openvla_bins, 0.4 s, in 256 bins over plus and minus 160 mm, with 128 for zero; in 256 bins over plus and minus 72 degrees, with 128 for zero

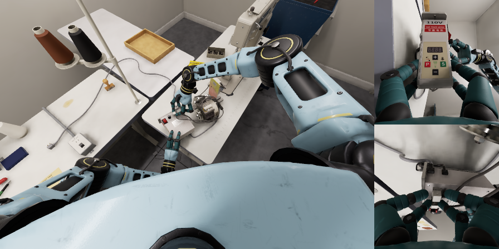R -46 -71 702, -31 63 71, 68 67 -30, 24, tips 19 -20 109, 19 20 109, -19 10 132, -19 -17 134. L -60 56 689, 18 -91 37, 2 -37 -93, 49, tips 19 29 130, 19 -36 131, -19 -36 131, -19 29 131. Base. Head -12 65. Camera 715, 0 -43 -90

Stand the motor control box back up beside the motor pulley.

128 130 132 128 128 128 54 128 128 128 128 128 128 128 128 128 128 128 128 128 128 128 128 128 128 77 128 128 128 128 128 128 128 128 128 128 128 128 128 128 128 128 128
